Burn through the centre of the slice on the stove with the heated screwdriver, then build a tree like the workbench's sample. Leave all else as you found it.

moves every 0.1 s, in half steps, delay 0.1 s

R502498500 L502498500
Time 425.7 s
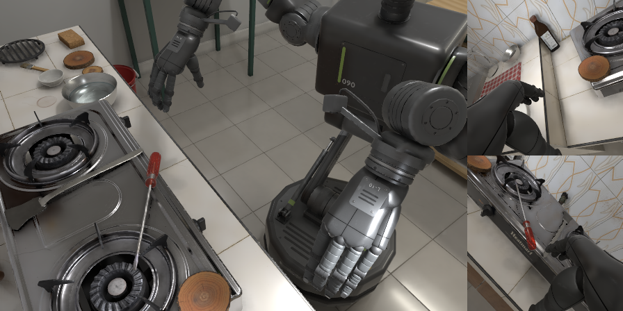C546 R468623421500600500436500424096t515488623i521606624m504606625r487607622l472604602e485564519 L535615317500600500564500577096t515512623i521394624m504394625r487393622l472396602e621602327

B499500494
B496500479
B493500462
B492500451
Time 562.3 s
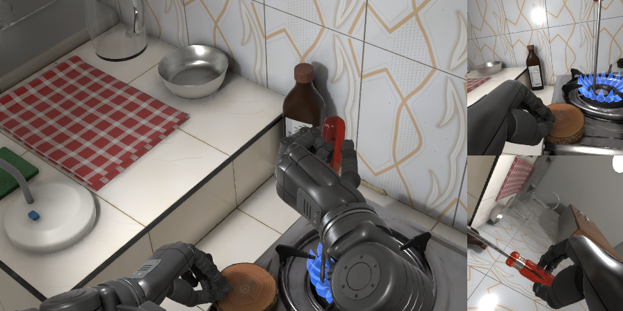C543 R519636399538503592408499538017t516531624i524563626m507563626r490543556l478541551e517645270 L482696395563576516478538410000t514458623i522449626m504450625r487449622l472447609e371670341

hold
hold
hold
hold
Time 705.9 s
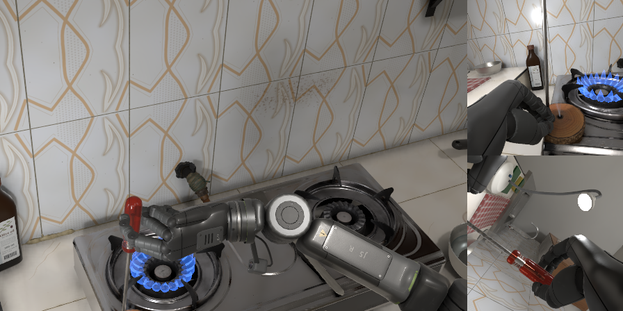C539 R482680436413504550450501413017t518531624i523564626m506562625r490543556l478541551e606693407 L479745426510576564574538444000t514458624i522449626m504450625r487449622l472447609e486719302

R526486575498526502500
R529494581498530502500
R528500579498530500500
R524510563500524500500 Li499503499
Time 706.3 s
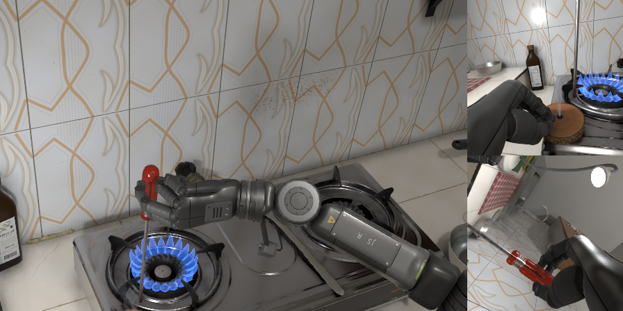C539 R487679451423504564436499423017t518531624i524564626m506563626r490543556l478541551e608691409 L479745426509576564574538444000t514458624i522449626m504450625r487449622l472447609e486719302

R518520546500516502500 Lt501497499
R511528525
R506526513500502500500t500524491
R504516503
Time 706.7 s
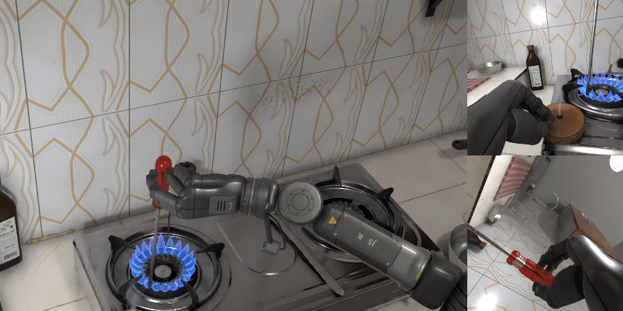C539 R490683460430504571429499430017t517531624i525564626m506563626r490543556l478541551e609692409 L479745426509576564574538444000t514458624i521449626m504450625r487449622l472447609e486719302

hold
hold
hold
R504494501504500497500 Li500503499
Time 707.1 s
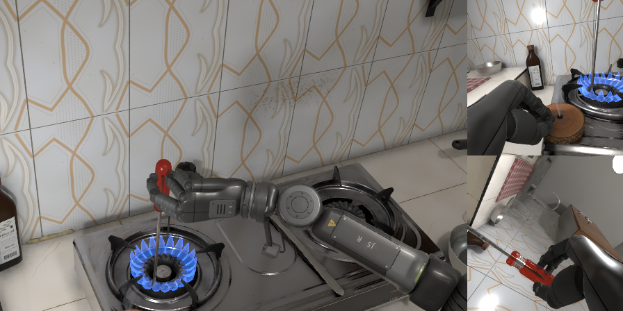C539 R490685461430504571429499430017t517531624i525564626m506563626r490543556l478541551e609693409 L479745426509576564574538444000t514458624i521449626m504450625r487449622l472447609e486719302

R504492503507500495500
R504494501508500497500
hold
hold
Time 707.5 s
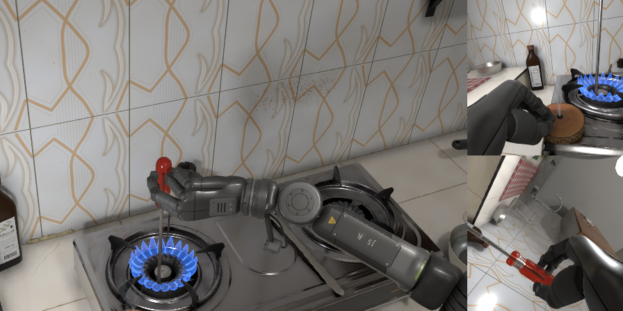C539 R490684461430502571429504430017t517531624i525564626m506563626r490543556l478541551e609692409 L479745426510576564574538444000t514458624i522449626m504450625r487449622l472447609e486719302

hold
hold
hold
hold
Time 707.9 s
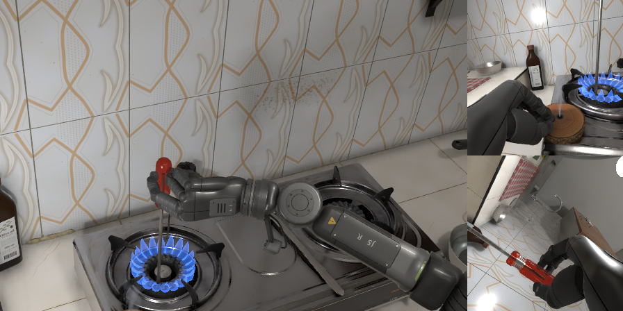C539 R490684461430502571429504430017t517531624i525564626m506563626r490543556l478541551e609692409 L479745426510576564574538444000t514458624i522449626m504450625r487449622l472447609e486719302

hold
Rt499524491 Lt501498499
hold
hold
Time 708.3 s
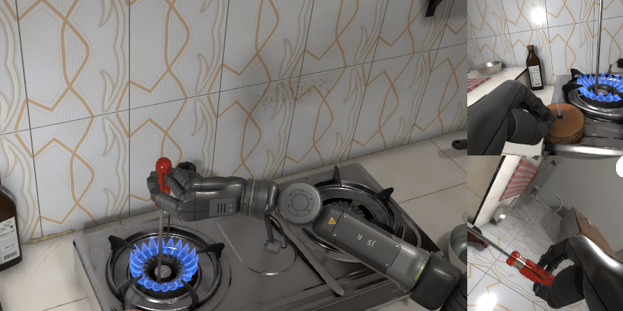C539 R490684461430502571429503430017t516531624i525564626m506563626r490543556l478541551e609692409 L479745426510576564574538444000t514458624i522449626m504450625r487449622l472447609e486719302

hold
hold
hold
hold
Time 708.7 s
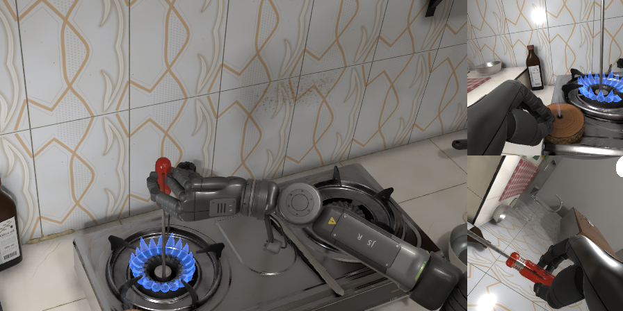C539 R490684461430502571429503430017t515531624i524563626m506563626r490543556l478541551e609692409 L479745426510576564574538444000t514458623i522449626m504450625r487449622l472447609e486719302

hold
hold
hold
hold
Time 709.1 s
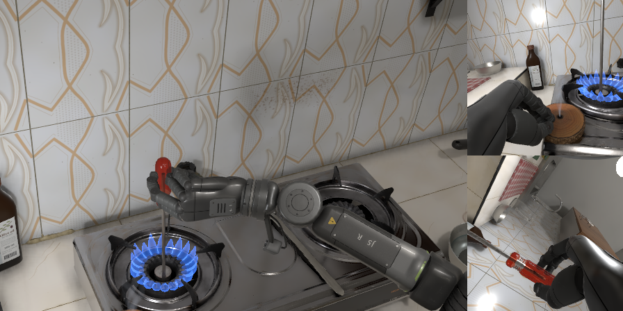C539 R490684461430502571429503430017t515531624i524563626m506563626r490543556l478541551e609692409 L479745426509576564574538444000t514458623i522449626m504450625r487449622l472447609e486719302

Lt501497499
hold
hold
hold
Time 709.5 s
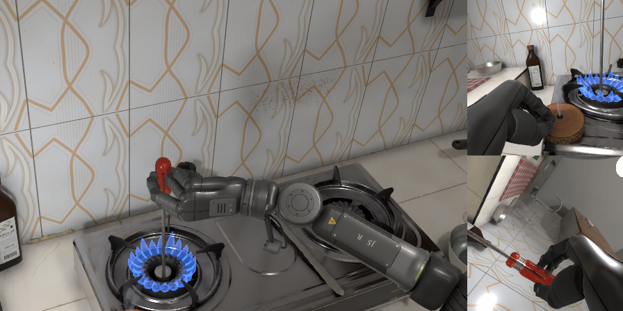C539 R490684461430502571429503430017t515531624i524563626m506563626r490543556l478541551e609692409 L479745426509576564574538444000t514458623i522449626m504450625r487449622l472447609e486719302

hold
Rt501524491m500487494
hold
hold
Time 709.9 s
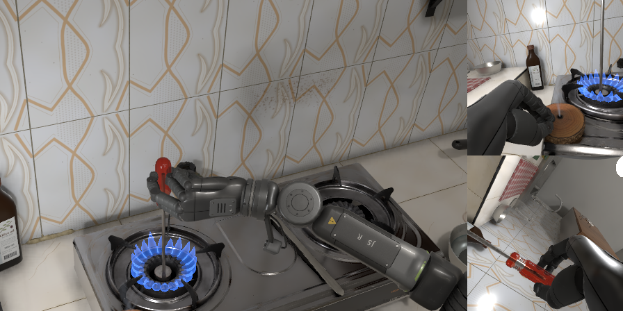C539 R490684461430502571429503430017t515531624i525563626m506564626r490543556l478541551e609692409 L479745426509576564574538444000t514458623i522449626m504450625r487449622l472447609e486719302

hold
hold
hold
hold
